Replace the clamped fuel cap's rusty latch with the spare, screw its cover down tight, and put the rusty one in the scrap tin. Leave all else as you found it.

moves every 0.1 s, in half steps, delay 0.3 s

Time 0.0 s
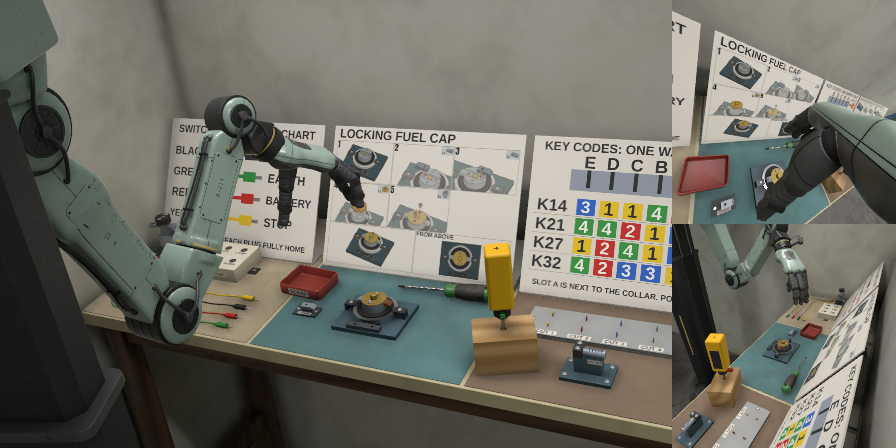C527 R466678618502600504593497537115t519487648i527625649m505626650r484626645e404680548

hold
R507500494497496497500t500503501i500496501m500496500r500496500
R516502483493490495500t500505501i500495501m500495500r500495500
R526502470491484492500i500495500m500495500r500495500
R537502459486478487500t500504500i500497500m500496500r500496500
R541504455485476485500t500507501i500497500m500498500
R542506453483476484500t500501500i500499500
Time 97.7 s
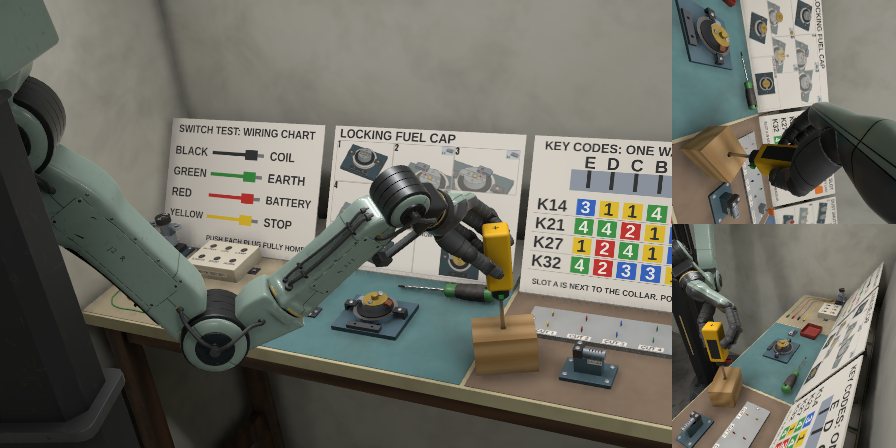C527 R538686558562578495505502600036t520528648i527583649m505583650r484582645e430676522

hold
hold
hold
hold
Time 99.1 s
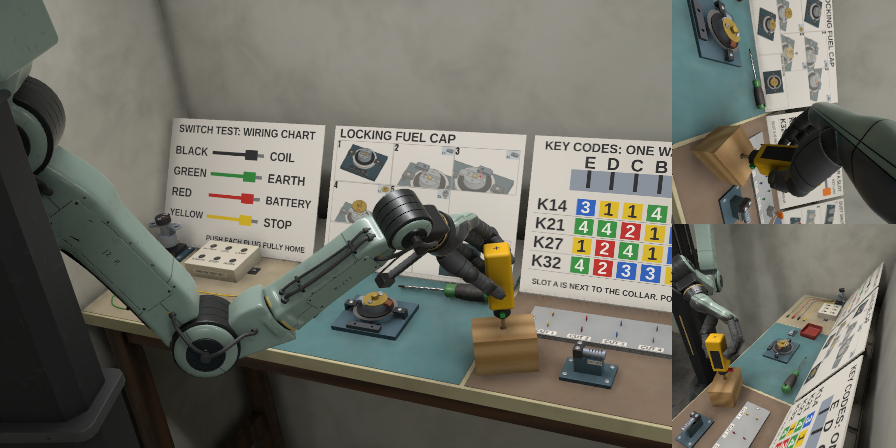C527 R538693558562578495505502600041t520525649i527586650m505585650r484584645e426678522

Rt500491500i500511500m500511500r500511500
Rt500493500m500508500r500508500
Rr500505500
hold
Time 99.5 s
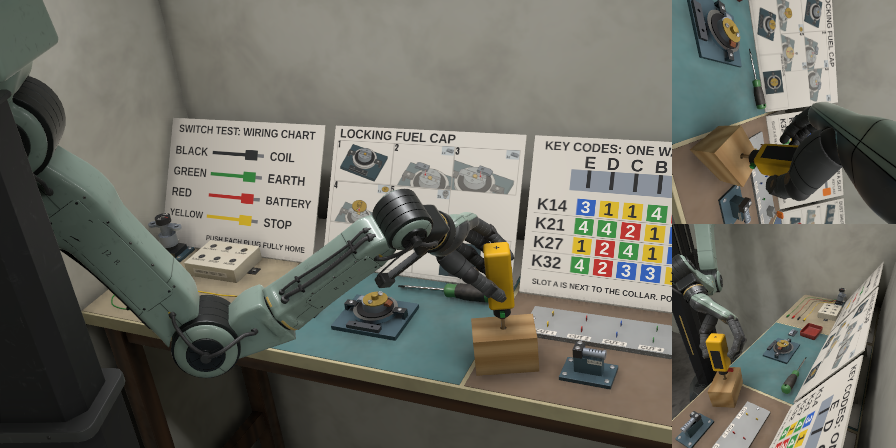C527 R538693558562578495505502600063t519515649i527597650m505596650r484597645e426678522

R500502500498500499500
R502512501496500494500
R503520503493500491500
R502524505492502488500
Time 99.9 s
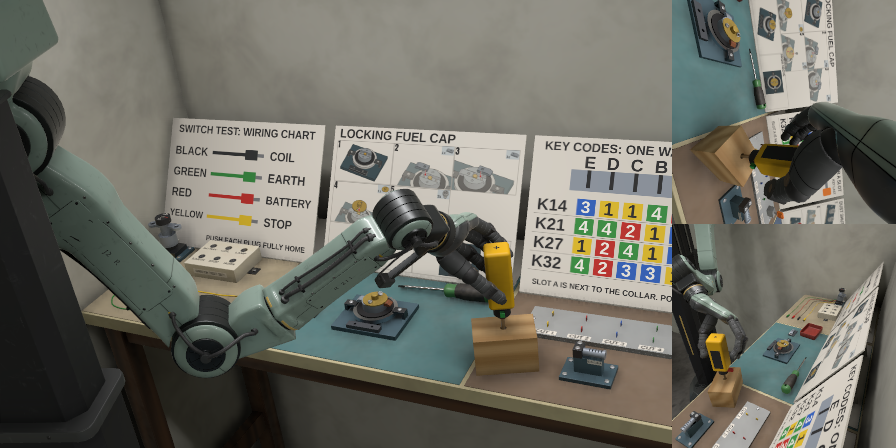C527 R538693558562578495505502600073t519510649i527603650m505602650r484603645e426678522

R502526505490502487500
R500526504490502487500
R501524503491502485500
R501524503490502487500
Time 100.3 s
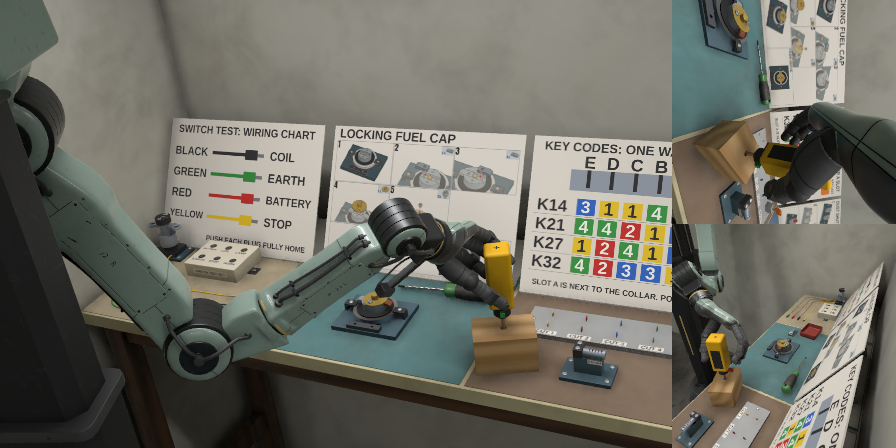C527 R539697559568573491506507600074t520510649i527603650m505602650r484603645e423679522

R501518503491500490500
R499512502496500494500
hold
hold
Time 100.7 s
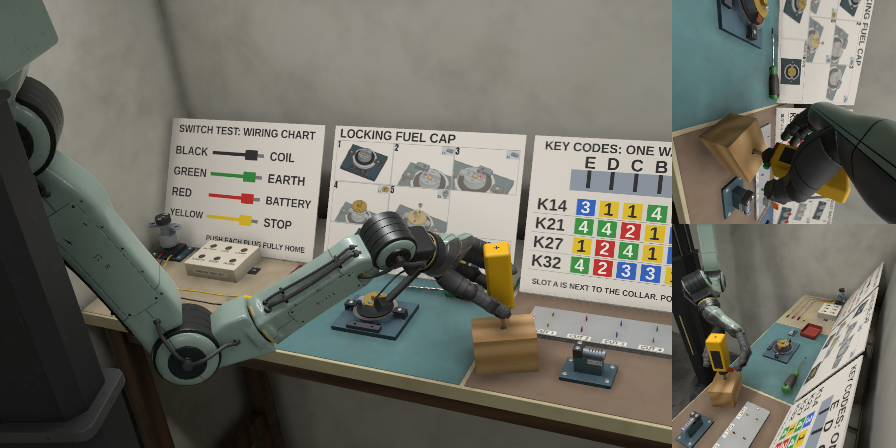C527 R540702559574565485509513599074t520510649i527603650m505602650r484603645e417681523

hold
Rt500505500i500496500m500496500r500496500
Rt500508500i500493500m500493500r500493500
Rt500511500i500490500m500490500r500490500
Rt500504500i500494500m500495500r500495500
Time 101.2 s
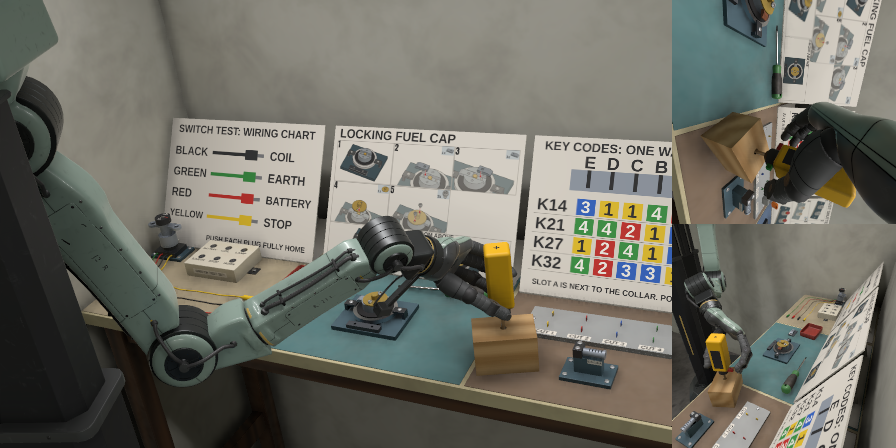C527 R540703559575564484509514599073t520510649i527603650m505602650r484603645e416682523

Rt500503500i500495500m500495500r500495500
Rt500503500i500496500m500496500r500496500
hold
Rt500501500i500499500m501500500r500496500
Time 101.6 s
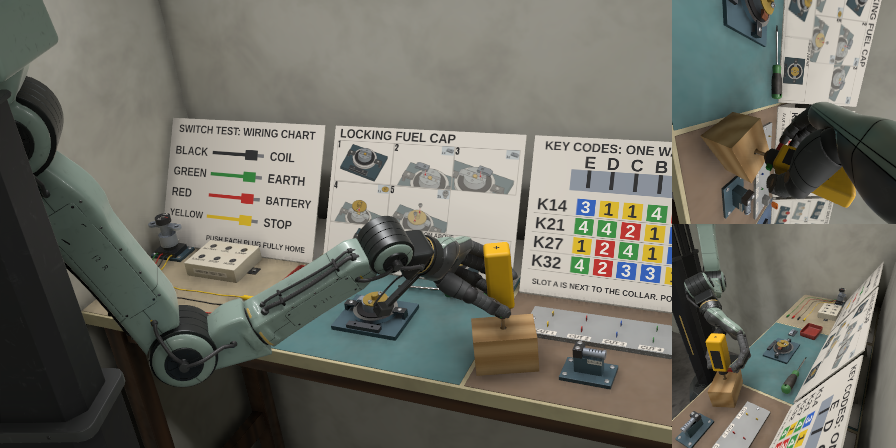C527 R540703559575564484509514599055t520519649i527593650m505593650r484594645e416682523

Rt500505499i500497499m500499499r500496500
Rt501510498i500494499m500498499
Rt501511498i500493499r500498500
Rt500511499i500491499m500496500r500498500
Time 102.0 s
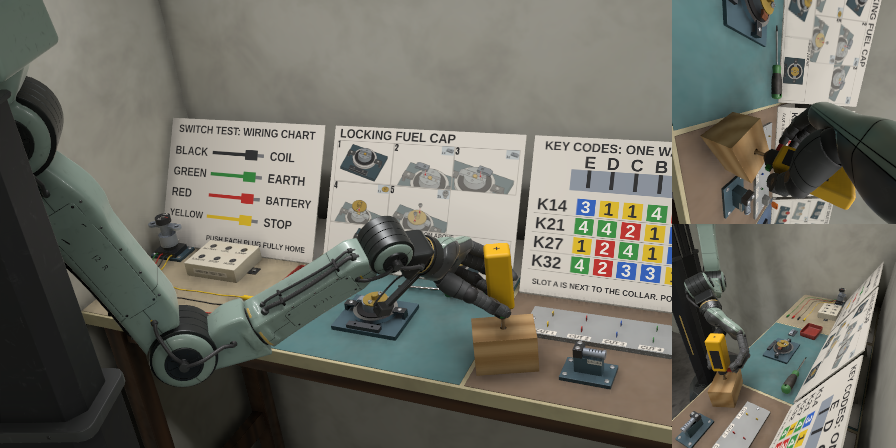C527 R540703559575564484509514599051t520520649i527591650m505590650r484589645e416682523

Rr500497500
Rt501506500m500497500r500496500
Rt501504500i500497500r500496500
R499496502501500503500t501502500i500499500r500499500
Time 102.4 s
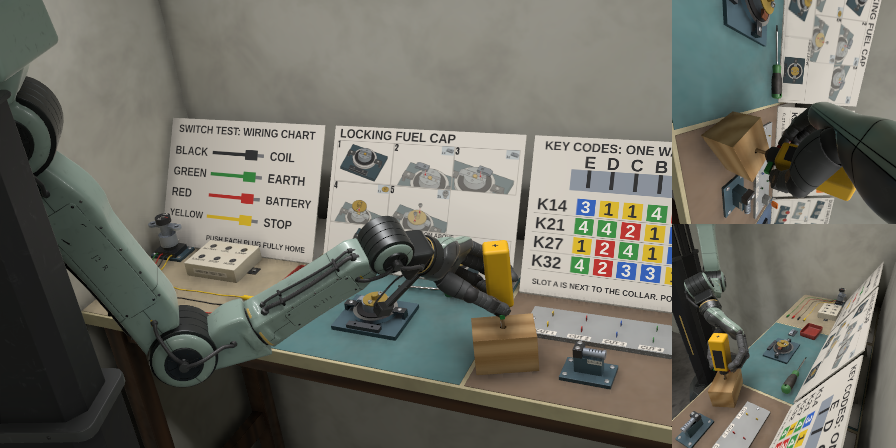C527 R540703559575564484509514599040t519527648i527585649m505586649r484586645e416682523

R498486499506500507500t500501500i500501500m500501500r500503500
R497476497509500508500t500500499m500502500
R495470496511502509500i500501500m500502500r500503500
R495470496512502512500t499500500i500502500m500502500r500502500
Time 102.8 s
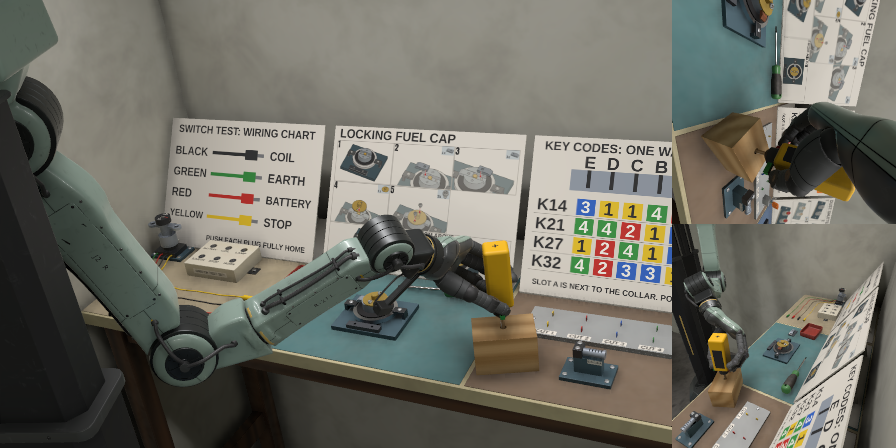C527 R539703559574565485509513599040t520526649i527585649m505584649r484582645e416681523

R495472496512500514500t499499500i500502500m500502500r500502500
R498474495510500511500t500495500i500505500m500505500r500506500
R498478495509502510500t500494500i500506500m500507500r500508500
R497486497506500507500t500495500r500507500
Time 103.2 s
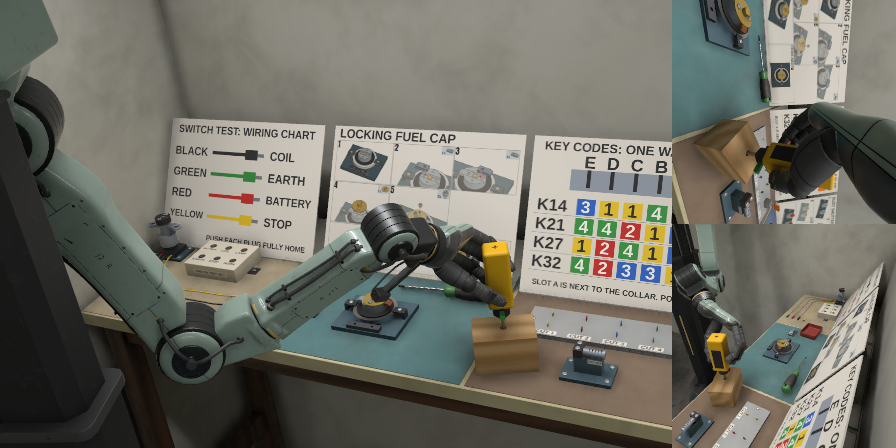C527 R538697558569572490509505599043t519525648i527587649m505587649r484586645e419680522

R498492499503500503500t500497501i500503501
Rm500501501
Rt501499500i500501500
hold
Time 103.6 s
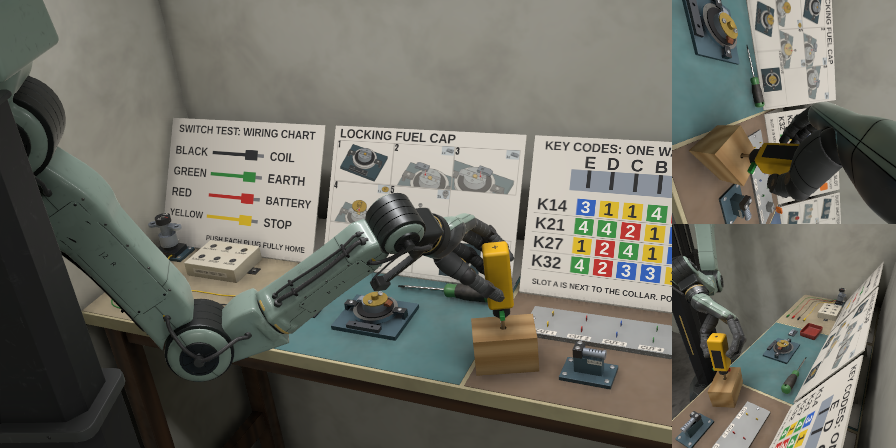C527 R537693558564577494509500600055t519519648i527593649m505594649r484594645e423679522

Rt500505500i500496500m500497500r500497500
Rt500508500i500493500m500493500r500493500
Rt500511500i500490500m500490500r500490500
Rt500511500i500489500m500489500r500489500
Rt500510500i500489500m500489500r500489500
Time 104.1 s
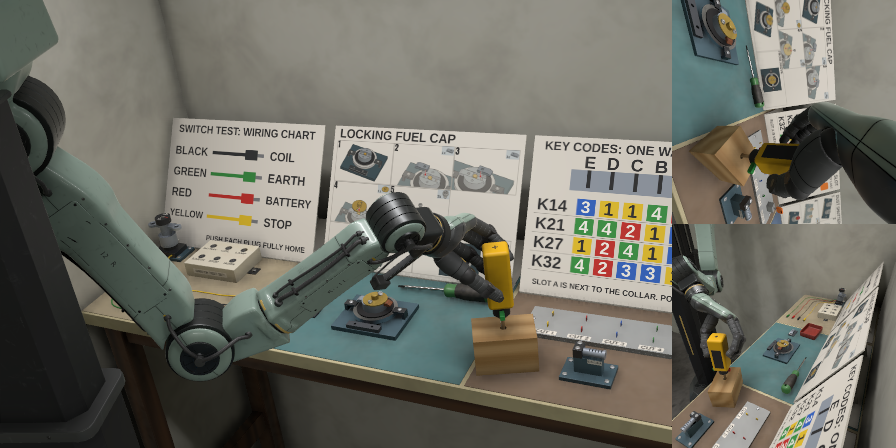C527 R537693558564577494509500600053t519521649i527592650m505593650r484593645e423679522

Rt500504499i500498499m500498499r500499500
Rt501519495i500492498m501497498r500498499
Rt503533489i499486495m501494496r500496499
Rt503535488i499482495m501491496r500495499
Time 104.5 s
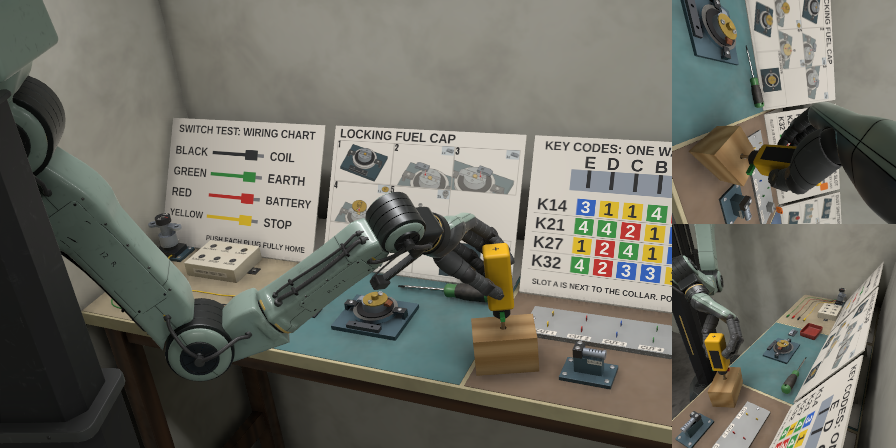C527 R537693558564577494509500600038t520526650i527583651m505583651r484582646e423679522

Rt503535488i499479494m500488496r501495499
hold
hold
hold
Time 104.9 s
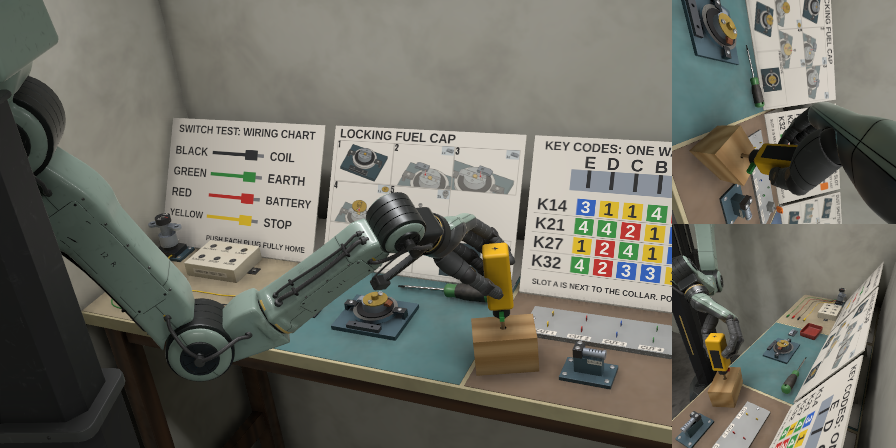C527 R537693558564577494509500600036t520529648i527584650m505584650r483583646e423679522

R500478500
R500454500
R499426502
R496410505
R479412517501502498500t501534488
R462428534501506498500
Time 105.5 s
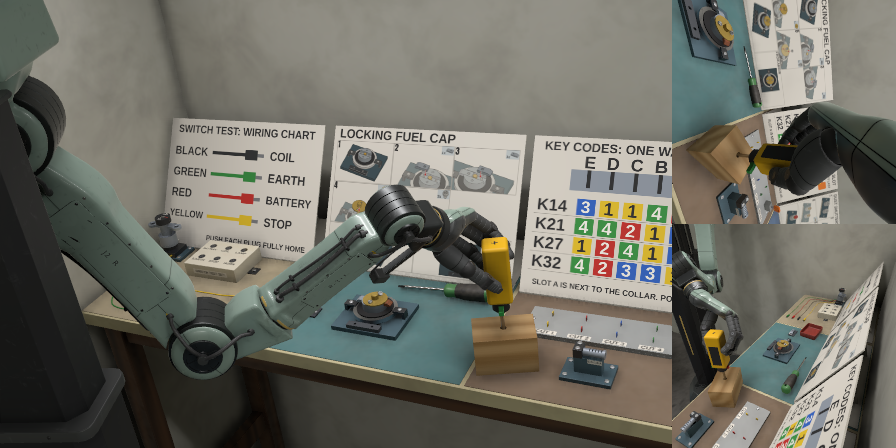C527 R537689558564577494509500600036t521529648i527584650m505584650r484583646e425678522

R442452549500510500500
R427470558500512500500
R423482563500512500500
R422486564500510500500
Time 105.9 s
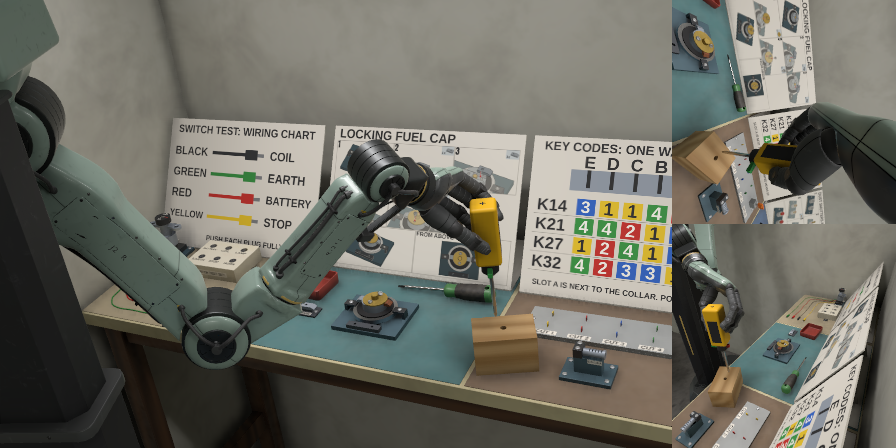C527 R533671561564577493511500599036t521529648i527584650m505584650r484583646e429676524

R423492563500510500500
R423498563500512500500t499534489i500478494r500495499
R423508563499512502500
R424516561499510502500
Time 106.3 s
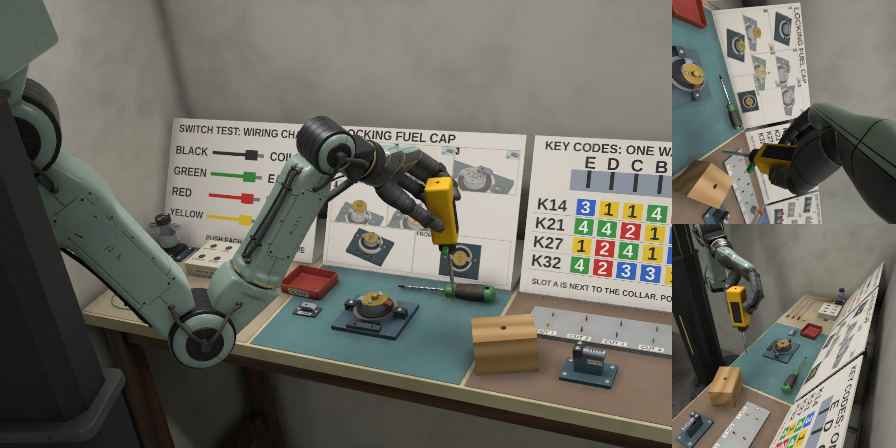C527 R517667574563577487520501598036t521529648i527584650m505584650r484583646e420679530

R426526560500510500500
R429530559500510500500
R430530557500510500500
R437530551500508500500
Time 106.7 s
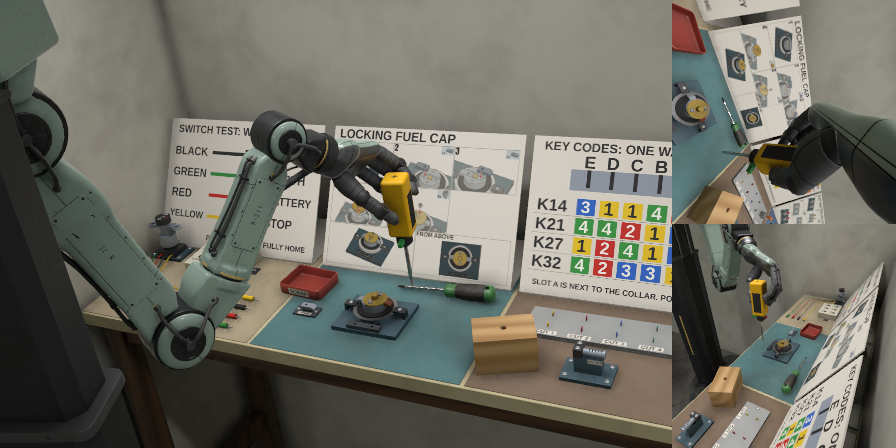C527 R500668587561577480529501596036t521529649i527584650m505584650r483582646e410682535

R457530534500504500500
R479528517502502501500
R493516506
hold
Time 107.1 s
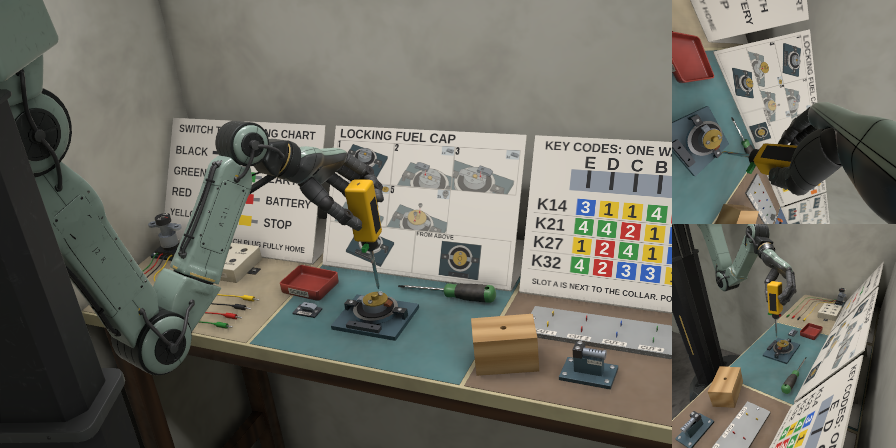C527 R486675598560577476536501593036t521529649i527584650m505583650r483582646e400684535

hold
Rt498535488i500479494m501489497
hold
hold
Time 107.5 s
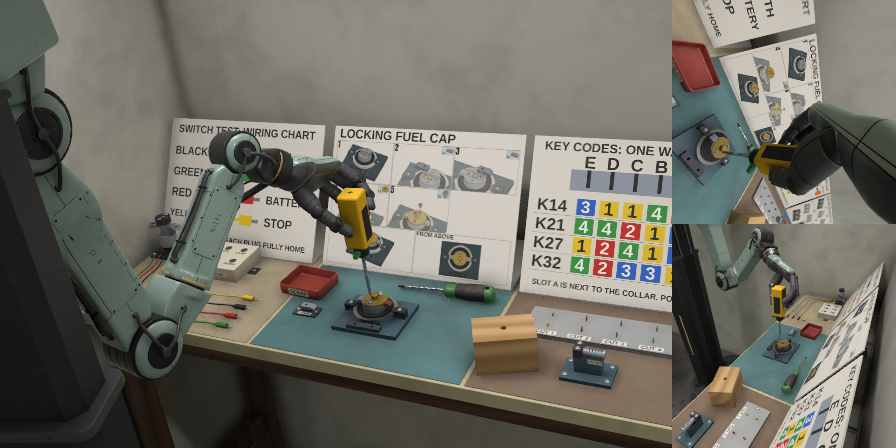C527 R482680602559577475537501593036t521529649i527584650m505583650r483582646e397685534

hold
R500508500
R503514499
R503510499497500501500
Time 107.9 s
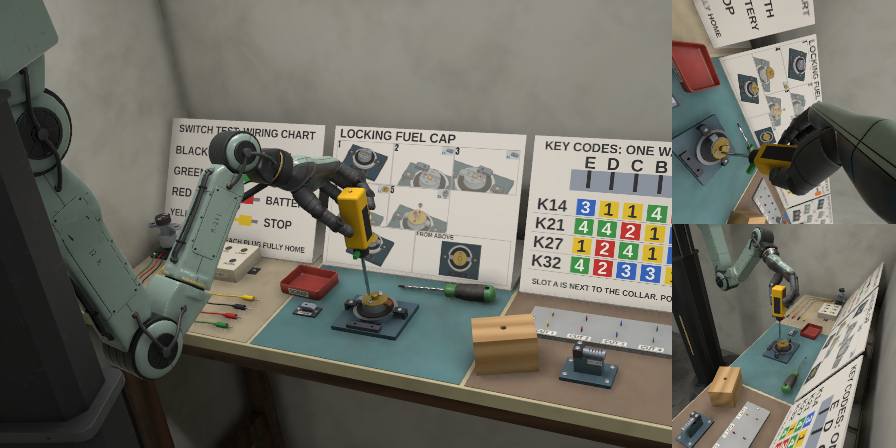C527 R482679602559577476537501593036t520529649i527584650m505584650r483583646e397685534

hold
R499498502500500500500r501494498
hold
R498498499
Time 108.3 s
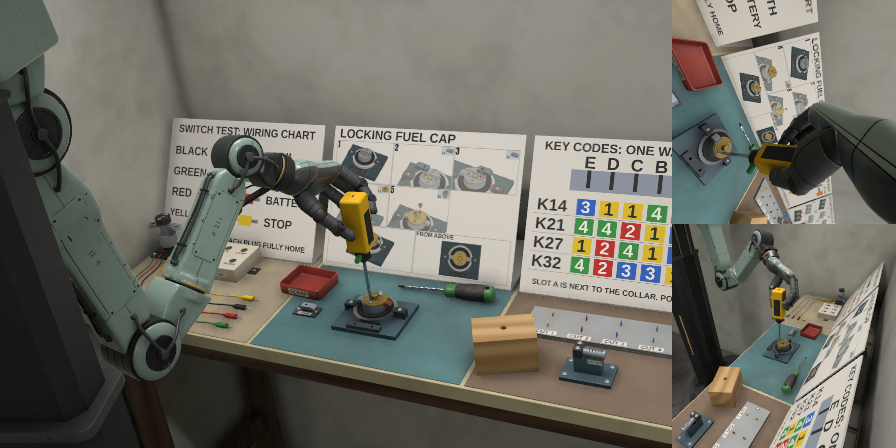C527 R482682601559577475537501593036t520529649i527584650m505584650r483583646e397685533

hold
hold
hold
R500496500502500501500
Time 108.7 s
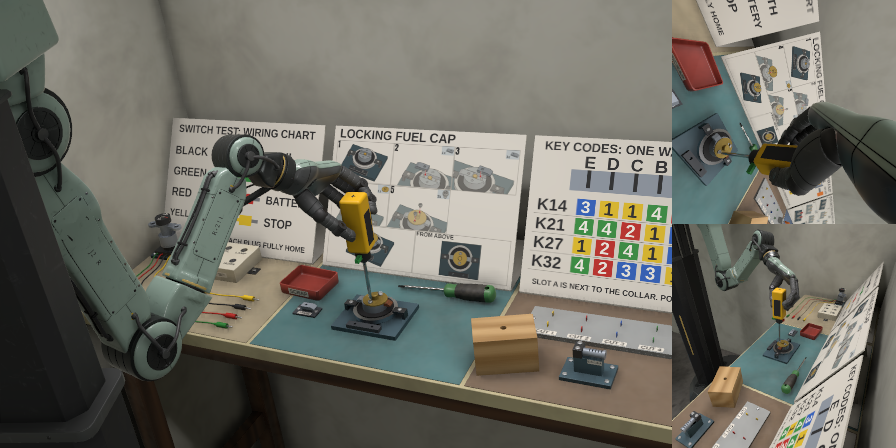C527 R482682602559577475537502593036t520529649i528584650m505584650r484583646e397685533

hold
R498504499
R498512499
R498510499
hold
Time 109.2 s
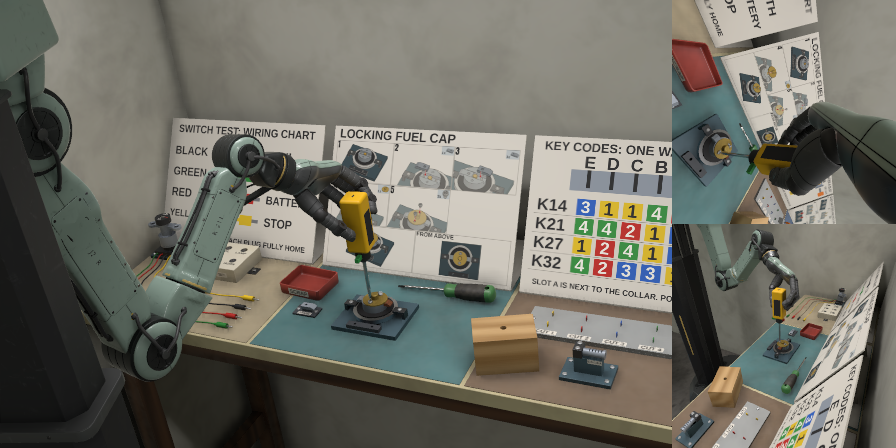C527 R482682602558578476537501593036t520529649i528583650m505584650r484583646e397685533

R500504500
R500506500
R501506498
R501508498
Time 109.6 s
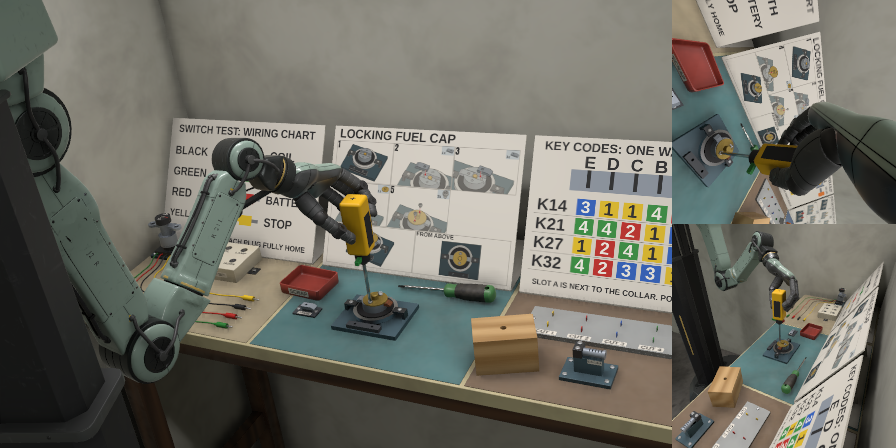C527 R482683602558577476537501593036t519529648i527583650m505584650r484583646e396685532

R501514498
R500518500
hold
R501518498t502535489i500480495r501494498
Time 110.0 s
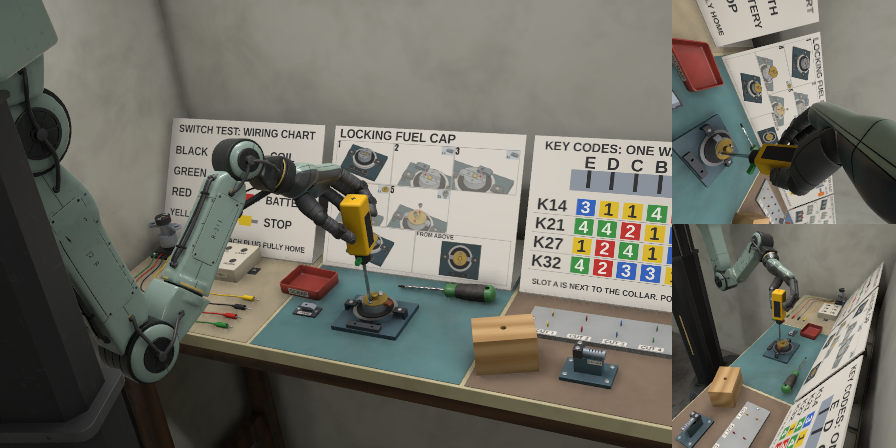C527 R482683602559577476537501593036t519529648i527583650m505584650r484583646e396685532

hold
hold
hold
Rt504535489i499481495m500489497r501495499
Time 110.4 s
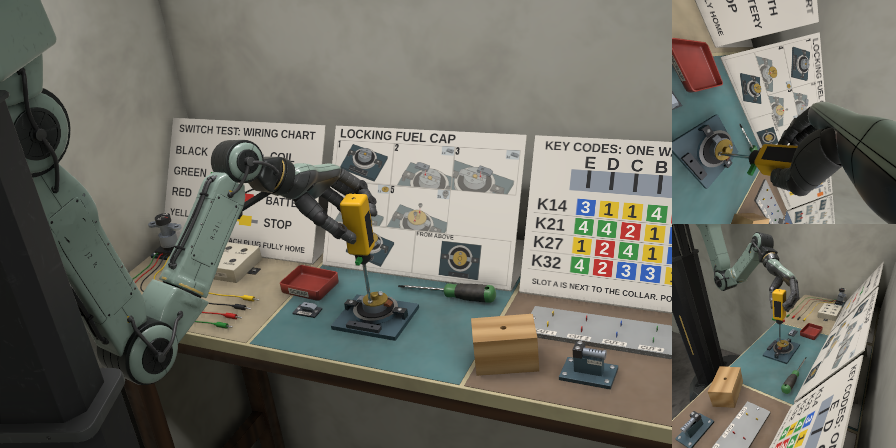C527 R482683602559577476537500593036t517529648i527583650m505584650r484584645e395685532

Rt506536488i499481494m500488496
hold
hold
hold
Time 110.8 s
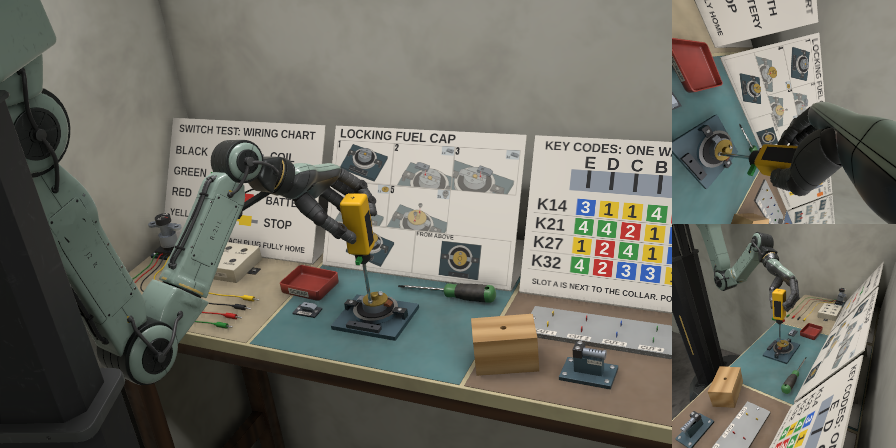C527 R482683602559577477537500593036t517528649i527582650m505584650r484584645e395685532

hold
hold
hold
R501520498
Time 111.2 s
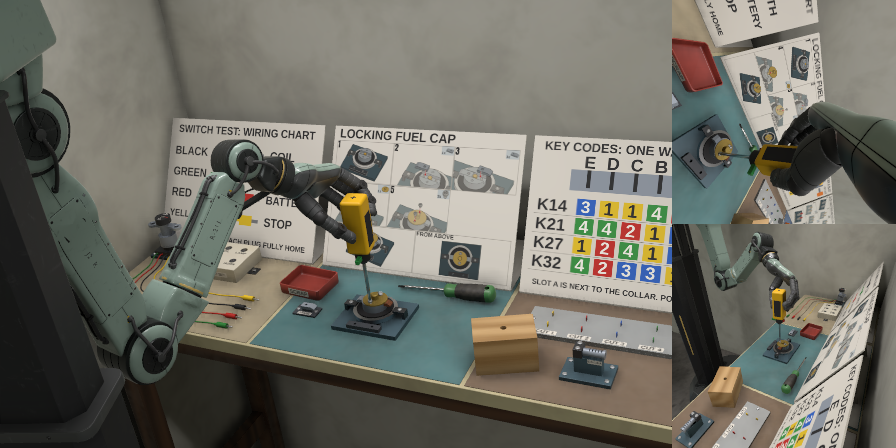C527 R482683602559577476537500593036t517528648i527582649m504583650r484584645e396685532

hold
hold
R502520496
hold
